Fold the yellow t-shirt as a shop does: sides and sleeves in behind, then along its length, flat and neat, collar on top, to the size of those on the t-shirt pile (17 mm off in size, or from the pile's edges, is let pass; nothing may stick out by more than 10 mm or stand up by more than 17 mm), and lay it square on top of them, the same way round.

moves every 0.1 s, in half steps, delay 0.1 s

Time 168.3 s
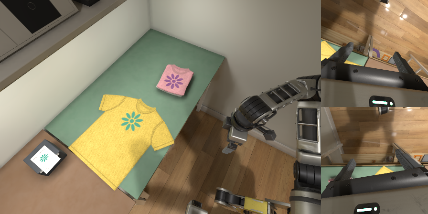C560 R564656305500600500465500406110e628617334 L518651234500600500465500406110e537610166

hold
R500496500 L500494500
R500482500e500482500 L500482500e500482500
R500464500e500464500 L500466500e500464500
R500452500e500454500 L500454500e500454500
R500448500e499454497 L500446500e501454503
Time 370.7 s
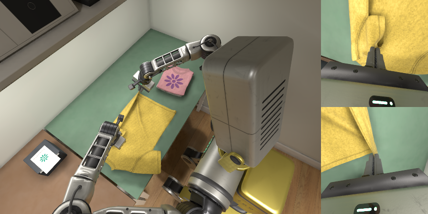C560 R470694390471594519422465551002e554623395 L443696314479597514581525447003e448618239

R522516486504500506500e519492507 L516510490505500509500
R521516488502500505500e517492506 L514510489504500506500
R518516489503500503500e511502505 L513510491504500506500
R515518491503500503500 L512512492
R515518491503500503500 L510512492503500503500
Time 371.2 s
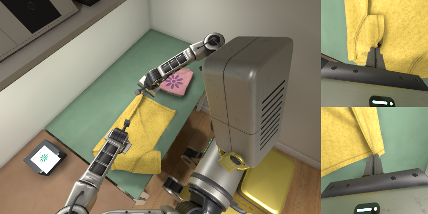C560 R475698387467592522423460550002e558623397 L446699311473595518579532448003e448619237

R512518492503500503500 L508512493503500503500
R510516492503500503500 L507512494
R504510495 L503508497
R501504498 L503504499
R500500500
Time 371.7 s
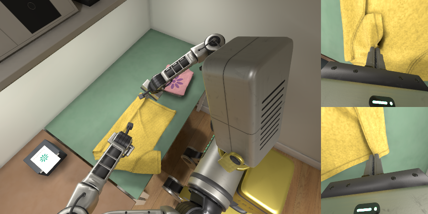C560 R477702385465591523424458550002e559624397 L448702310472594519579534448003e448620236

hold
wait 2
R500502500494500493500 L502502501496500494500
R501506498490500484500 L506506501491500485500
R501506498487500481500 L509508500487500481500
R503506497488500479500 L509506500487500481500
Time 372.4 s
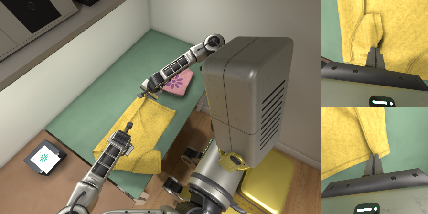C560 R478702385471594519421466552002e556624396 L449703310479597514581526447003e447621238

R503506497488500479500 L504506502487500481500e500500520
R501506498487500481500 L499508502488500479500
R500506500489500482500 L497510501488500479500
R501504498489500482510 L500508500489500482506
R503502497492500488506 L503504499493500490500
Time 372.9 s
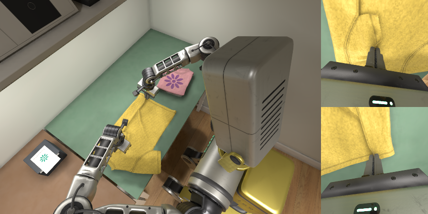C560 R478704385489599507417487554002e550627394 L449705310497600502583504445003e447623243

R505500498496500494500 L504502495497500497512
R506500496497500497506 L507500494
R506502496497500497513 L507500494500500500508
R506502496 L506500496
R506500496499500497506 L506500496500500500508
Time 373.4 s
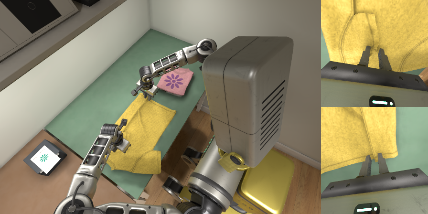C560 R479704384495600503417494555020e550627394 L451705309500600500583500445024e447623242

R506500496499500497500 L507500494
R506500496497500497500 L507500494
R510500493 L512500492
R515500491499500497500 L516498490
R516500490499500497500 L517496488
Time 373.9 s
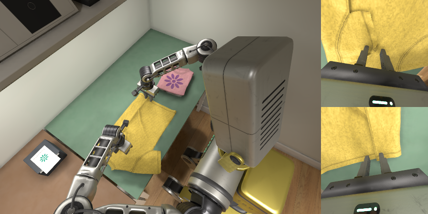C560 R482704382497600502416497555026e551627394 L453705308500600500583500445032e447622241

R516498490499500497500 L517496488
R516498490497500497500 L516498490
R515498491 L513498491
R509500495 L510498493
hold
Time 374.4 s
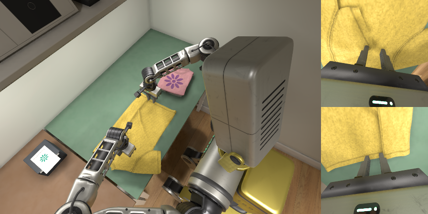C560 R486704380500600500416499555026e553626395 L457704305500600500583500445032e447622238

hold
hold
R501496498e495492498 L500496500
R501484498e496478498 L500484500e501478503
R500468500e498464499 L500468500e501462503
R500456500e500456500 L500454500e502454501
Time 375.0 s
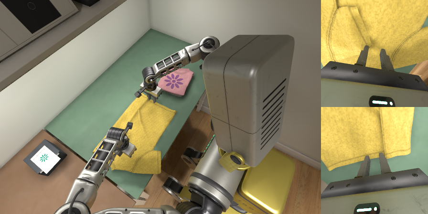C560 R486702380500600500416499555026e553624395 L458702304500600500583500445032e447620238

R500446500e502454501 L500448500e501454498
R500446500e502454501 L500448500e501454498
R500454500e500456500 L500454500e500456500
R500460500e498456499 L500458500e500458500
R500462500e498458499 L500460500e500458500
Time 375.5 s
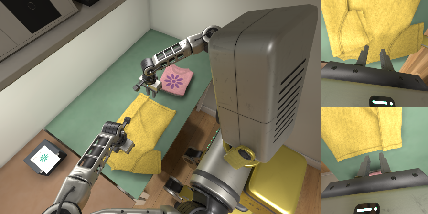C560 R486688380500600500416499555026e553610395 L458688304500600500583500445032e447605238

R500468500e498462499 L500468500e499462502
R500484500e498478499 L500484500e498476504
hold
hold
hold
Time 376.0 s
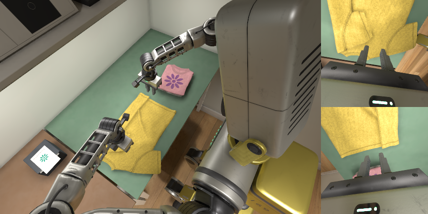C560 R486683380500600500416499555026e553605395 L458683305500600500583500445032e447600239

hold
R509496495 L507496494502506501500
R515494491 L512494488502512501500
R521496488502500501500 L516496485501518503500
R524502487501500503503 L516502483501520503500
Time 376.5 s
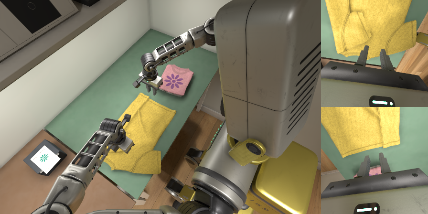C560 R488682378499600500416499555026e555604396 L459682303500600501580501440032e447599237

R526506486501500503500 L518508480502522501500
R527510484 L521510479502524501500
R531512481502500501500 L523512478502526501500
R532514482501500503500 L524514476502528501500
R533516480501500503500 L525516474504530502500
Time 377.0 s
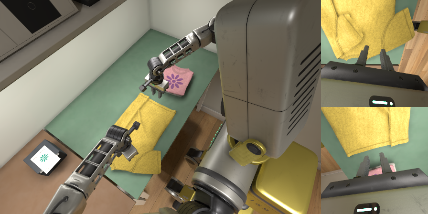C560 R496685374497600502416497555029e560603398 L465685297499600503564503424032e447601232

R533516480501500503500 L528516473504530502500
R536518479501500503500 L528516473502530501500
R536518479501502503500 L527518475502530501500
R534518478e510496502 L527518475502530501500
R533518480504500502503e510498502 L525518474504528502500e501526474
